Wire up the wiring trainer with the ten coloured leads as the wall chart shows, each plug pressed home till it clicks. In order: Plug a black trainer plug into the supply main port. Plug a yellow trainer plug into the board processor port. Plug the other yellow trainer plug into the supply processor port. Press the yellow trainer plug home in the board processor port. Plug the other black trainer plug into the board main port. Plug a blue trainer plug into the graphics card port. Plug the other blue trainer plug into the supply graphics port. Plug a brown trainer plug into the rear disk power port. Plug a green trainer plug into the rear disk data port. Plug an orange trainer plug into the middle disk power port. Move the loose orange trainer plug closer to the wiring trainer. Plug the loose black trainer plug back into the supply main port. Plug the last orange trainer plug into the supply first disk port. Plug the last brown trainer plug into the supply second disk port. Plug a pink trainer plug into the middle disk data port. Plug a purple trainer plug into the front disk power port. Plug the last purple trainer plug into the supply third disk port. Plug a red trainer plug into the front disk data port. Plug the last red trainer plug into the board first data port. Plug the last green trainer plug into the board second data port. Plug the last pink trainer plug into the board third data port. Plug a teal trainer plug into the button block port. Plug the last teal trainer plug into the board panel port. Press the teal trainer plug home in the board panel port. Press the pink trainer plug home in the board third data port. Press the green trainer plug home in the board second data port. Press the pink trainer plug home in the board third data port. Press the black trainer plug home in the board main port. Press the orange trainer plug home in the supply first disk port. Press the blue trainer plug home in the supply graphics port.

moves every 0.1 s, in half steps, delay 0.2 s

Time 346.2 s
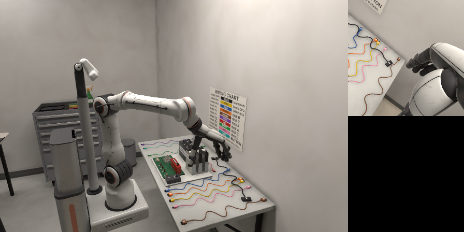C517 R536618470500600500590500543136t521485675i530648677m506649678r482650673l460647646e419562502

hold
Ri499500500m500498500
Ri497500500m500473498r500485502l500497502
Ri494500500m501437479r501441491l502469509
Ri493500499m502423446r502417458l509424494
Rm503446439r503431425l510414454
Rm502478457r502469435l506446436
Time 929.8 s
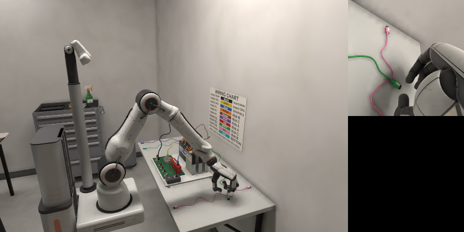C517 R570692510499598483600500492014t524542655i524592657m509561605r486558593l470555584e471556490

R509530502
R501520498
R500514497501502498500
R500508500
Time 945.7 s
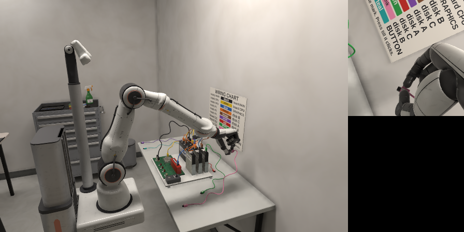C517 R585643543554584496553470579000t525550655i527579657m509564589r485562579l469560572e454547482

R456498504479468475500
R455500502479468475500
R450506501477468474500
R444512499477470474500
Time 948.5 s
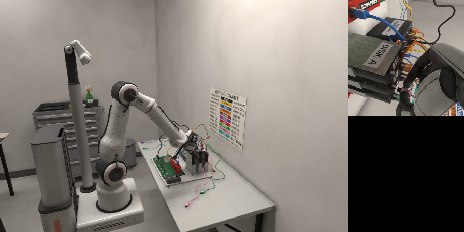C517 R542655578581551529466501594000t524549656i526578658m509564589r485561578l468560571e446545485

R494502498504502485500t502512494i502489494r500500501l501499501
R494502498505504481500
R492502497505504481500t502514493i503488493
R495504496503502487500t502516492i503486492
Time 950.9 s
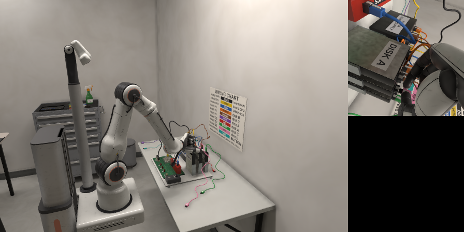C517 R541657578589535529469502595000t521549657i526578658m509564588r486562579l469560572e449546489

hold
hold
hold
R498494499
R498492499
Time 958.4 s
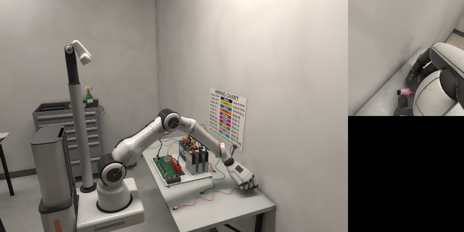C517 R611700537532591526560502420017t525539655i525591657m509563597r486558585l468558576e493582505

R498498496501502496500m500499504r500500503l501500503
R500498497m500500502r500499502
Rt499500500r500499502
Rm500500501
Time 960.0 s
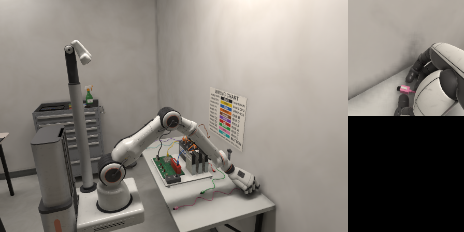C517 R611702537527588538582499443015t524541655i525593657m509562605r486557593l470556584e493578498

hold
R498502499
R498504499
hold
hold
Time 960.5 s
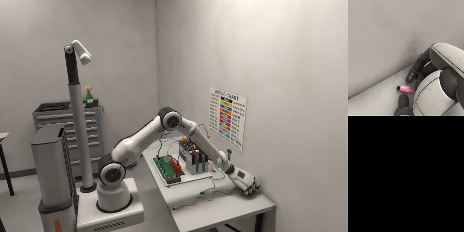C517 R611703536527588538582499443015t524541655i525593657m509562605r486557593l470556584e493579498

Rt500505500i500495500
R498500499
Ri500495500
Rt500502500i501495500
Ri501495500
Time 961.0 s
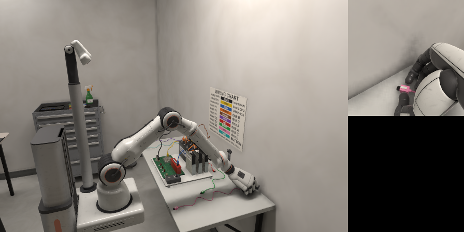C517 R611703536527588538582499443009t525545655i525589657m509562605r486557593l470556584e494579498

Rt500502500i501495500
Rt499503500i500495500
Rt499504500i500495500
Rt499504500i500495500
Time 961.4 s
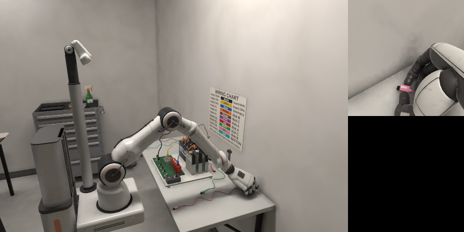C517 R611703536527588538582499443004t525547654i526583657m509562605r486557593l470556584e494579498

Rt500502499i500497498
Rt501508496i502491495m500500496r500500497l501500497
Rt502515493i503486491m500499495r500500496
R498496499r500500496l501501496
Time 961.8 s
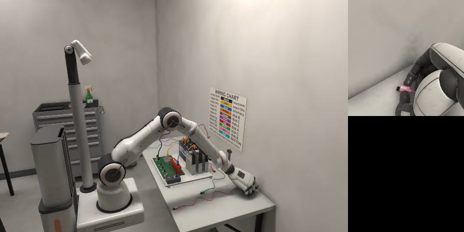C517 R611703536527588538582499443001t525549654i526580657m509561605r486557593l470556584e493579498

R497490498t501509496i501491495m500500495r500500496l501501496
R494482498500500497500t501505498i501494497m500500495r500500496
R487468497r500501496l500501497
R482456496500498497500m500500496r500501496l500501497
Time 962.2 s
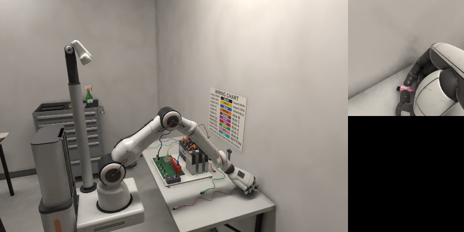C517 R611702536528588538582499443000t525550654i526579656m509561598r486557588l470557579e493578498

R478434495495490493500t501507497i501493496m500500496r499501496l500501497
R475420496487484490500t501509496i502492495m500500496r499501496l500501497
R477412497478476485500t501511495i502490494m500501497l500501497
R480420499472470483500t501512495i502488494m500502498r500502498
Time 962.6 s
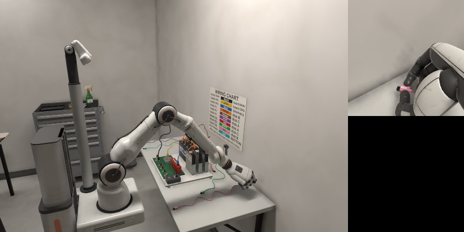C517 R607691536530588537584494447000t525549654i526579656m509561593r486558583l470558575e488571496

R483428502471466482500t502514494i503487493m500502498r500502498
R485434503468464482500t502515493i503485492m500502498
R483440505468466482500r499502499
R482442506469466481500t502517493i502483491
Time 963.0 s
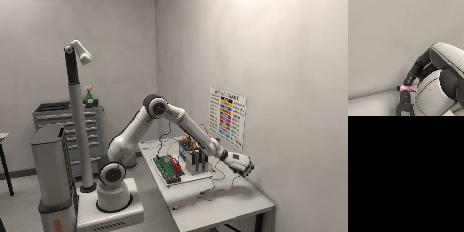C517 R603674535535590526592473470000t525550653i527579656m509563590r486560580l469559573e478561493

R481446508469466481500
R481450508471466482500
R480452509471466482500
R478454511471466482500
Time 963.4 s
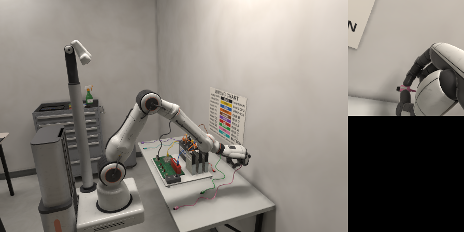C517 R600662536543589513590456502000t524550654i527579656m509564589r485561580l469559572e470555490

R477458513471466482500
R476458511471466482500
R474458513472466480500
R472460513472466480500
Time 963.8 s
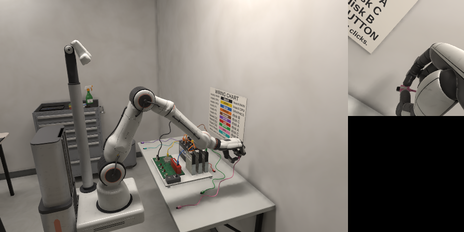C517 R596653538554584504578448535000t524550654i527579657m509564589r485561580l469559572e464551487

R468464515471466482500
R466466514471466482500
R463468514471466482500
R459470513471466482500
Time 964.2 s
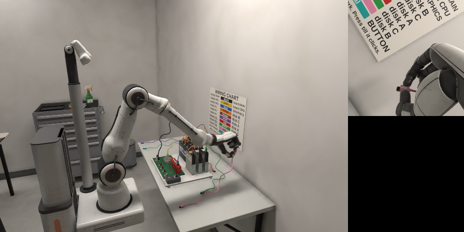C517 R591645541564577501561449561000t524550654i527579657m509564589r485561580l469559572e457548484

R454478510471466485500
R448484507470464484500
R443494504470466486500
R440506501469466488500
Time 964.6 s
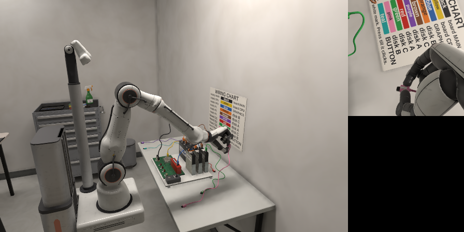C517 R582638544574567501535459584000t524550654i527579657m509564589r485561580l469559572e449545480

R436520497467466489500
R434532496468466492500
R429546502471468498500
R424558512475470503500
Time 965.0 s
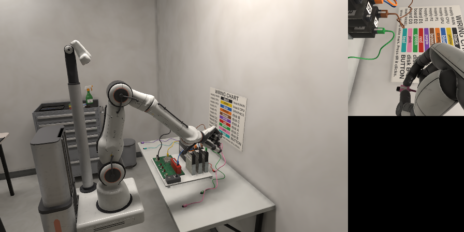C517 R568640545581558507505482598000t524550654i527579657m509564589r485561580l469559572e441543477

R431562535483474509500
R443556559491478511500
R454546581495480509500
R466528588498480506500
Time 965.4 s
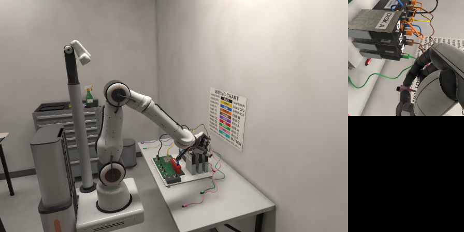C517 R554650549579559513486498599000t524550654i527579657m509564589r485561580l469559572e439543476

R474510581500482503500
R481494566503486500500
R484486549506490499500
R488488534504492501500
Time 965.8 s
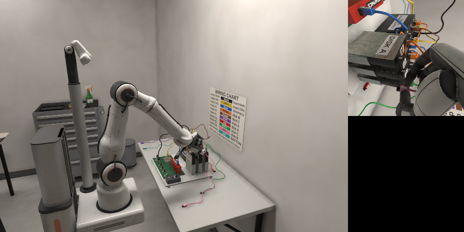C517 R545657569575563522471500596000t524550654i527579657m509564589r485561580l469559572e445544482

R491494521503494500500
R494498513501496498500t502514494i502486492r500500499l500501499
R495500509t501512496i501488494
R497498508502498501500t501508497i501491496m500500499
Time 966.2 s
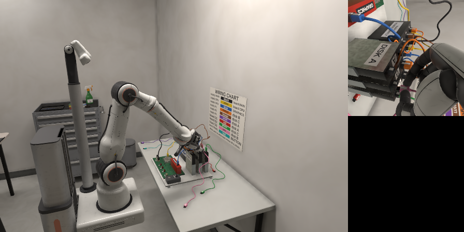C517 R543655576574562527466499594000t524550654i527579657m509564589r485561580l469559572e446545484

R498498503502498501500i501491496
hold
Rm500500501
hold
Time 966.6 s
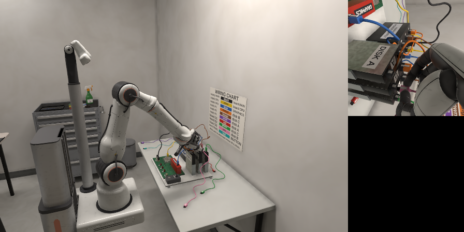C517 R542656578573562528465498594001t524550654i526579657m509564588r486561579l468560572e446545485

hold
hold
R500498497504500498500
R498498496510500497500
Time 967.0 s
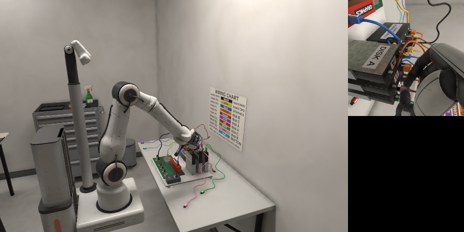C517 R542656578573562529465498594001t524550654i526579657m509564589r486561579l468560572e446545485

R497500495514500496500
R497500495515500494500t502509496i502490495l501499501
R499500494511500496500t501511496i502488494
R501502496t502513495i503486493
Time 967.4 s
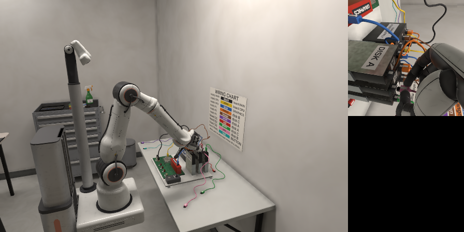C517 R542655578574559532465493593001t524550654i526580657m509564589r486561579l468560572e447545485

Rt502512495i503487493
R498502499t501509496i501491495m500500499l500501499
R498504499i500491495
R498504499l501500500
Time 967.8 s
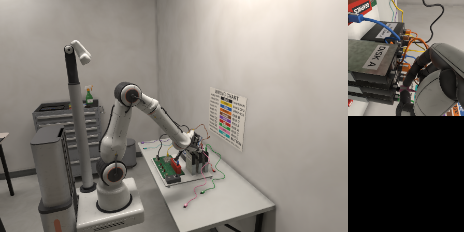C517 R542656577575556535465489593000t524550654i527579657m509564589r486561579l469559572e449545485

R498502499t502509497
Rt502511496i502489494m500500501
Rt502513495i502487493
Rt503514494i503486492
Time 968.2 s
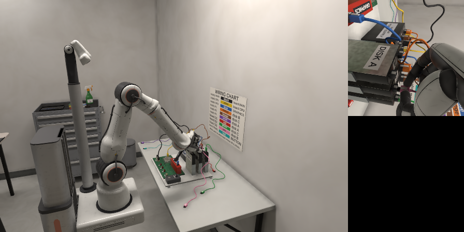C517 R542656577575556535465489593001t523550654i526579657m509564588r486561579l469560572e449546486

Rt503517493i503483491
R498500499t504519492i504482490
R498496499
hold
R499496502t503517492i504483490
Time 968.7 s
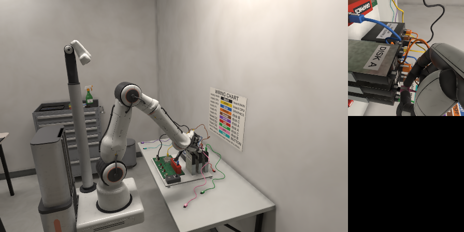C517 R542656577575556535465489593000t523550654i526579657m509564589r486561579l469560572e449546486

R497498500t502512495i503487493m500500499r500501499
R498500499t502509496i502490495
R500502497
R500502497
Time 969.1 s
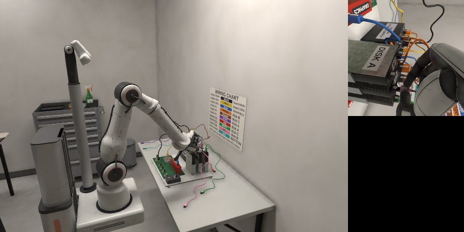C517 R542656578575556535465489593000t524550655i526579657m509564589r486561579l469560572e449546485

Rt502510496m500500501
R500502497t502512495i502488493r499500500
Rt503514494i503486492
Rt503515493i503485491
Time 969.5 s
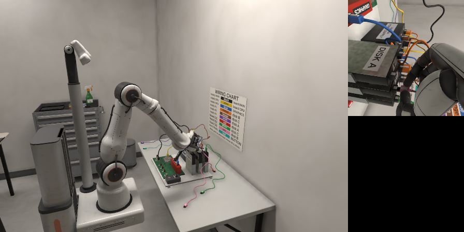C517 R542656578575556535465489593001t524550654i526579657m509564588r486562579l469560572e449546486

Rt503518492i504482490
R500500497t503519491i504481489
R500496497
R498496496
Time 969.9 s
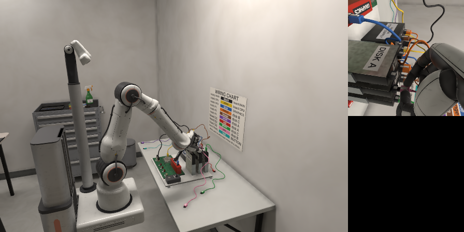C517 R542656578575556535465489593000t524550654i526579657m509564589r485561579l469560572e449546486

R498496496t503515494i503485492m500500499
R498498496t502510496i502489495r500501499l500500499
R500500497t502509496i502491495r500500499
R498502499
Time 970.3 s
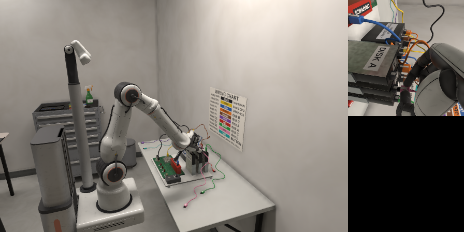C517 R542656577575556535465489593000t523550654i526579657m509564589r485561579l469560572e448545485

R498502499l501500501
Rt502510496i502489495m500500501r500500501
Rt502512496i502488494
Rt502514495i502486493
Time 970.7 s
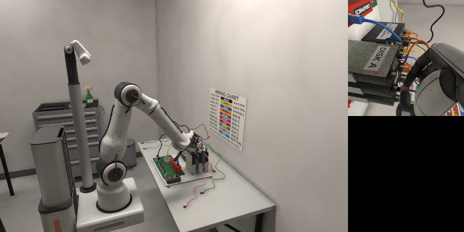C517 R542656577575556535465489593001t524550654i526579657m509564588r485561578l468560571e449545485

Rt503516493i503485491
Rt503517492i503483490
Rt504519491i504481489
R498498499
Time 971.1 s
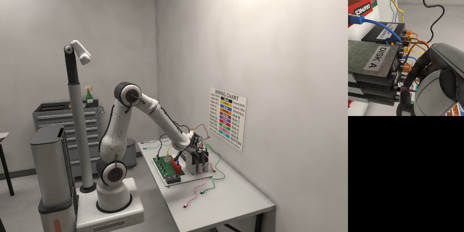C517 R542656577575556535465489593000t523550654i526579657m509564589r485561579l468560572e449545485

R500496500
R502496501t503517492i503483490
R502496501t502513495i502487493m500500499r500500499l501500499
Rt502509497i499491495
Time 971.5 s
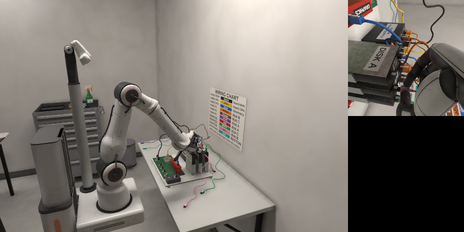C517 R542656577575556535465489593000t524550654i526579657m509564589r485561579l468560572e448545485

R500504497t502511495i496490494l501500500
R500504497t502510496
R500504497t502509496i502490495
Rt502511495i501489494m500500501
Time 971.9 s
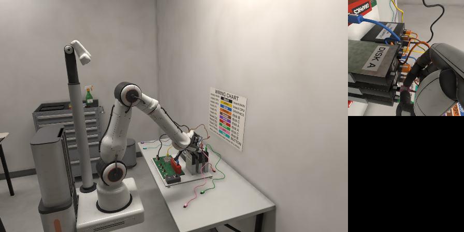C517 R542656578575556535465489593000t524550655i526579657m509564588r486561579l469559571e449546486

R500506497t502513495i501487493
Rt502515494i502485492
Rt503516493i503484491
Rt504518492i504482490
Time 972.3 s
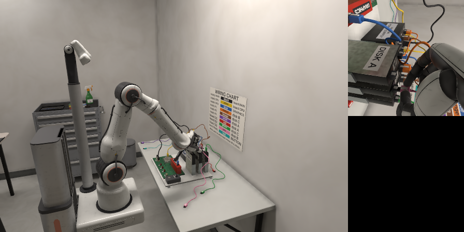C517 R542656578575556535465489593000t523550654i526579657m509564589r486561579l469559572e449546486

Rt504519491i504481489
hold
R500500497
R501496498
R503494500
Rt503515494i503485492m500500499
